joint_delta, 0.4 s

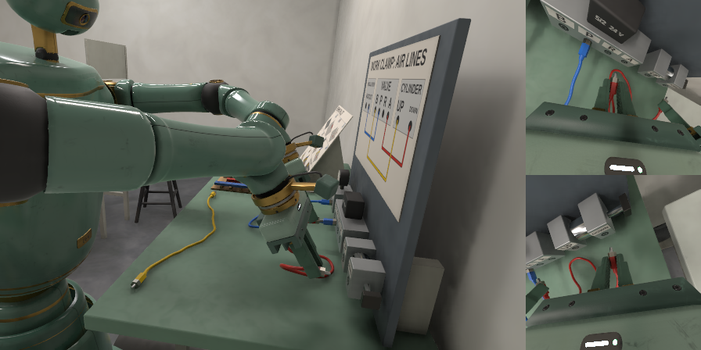R joints 115 41 -106 98 -132 75 -120, 651 -205 81, 51 1 -86, -25 -96 -16, 14. L joints 111 7 -99 75 -127 73 -117, 663 -46 97, 50 -21 -84, 7 -96 28, 14. Torso joints 210. Base. Camera 557 -655 368, 0 95 -30, 100 2 7

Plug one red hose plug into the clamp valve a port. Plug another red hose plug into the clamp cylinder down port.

R472516512477540426413486 L448495516454530409399486 B500500500
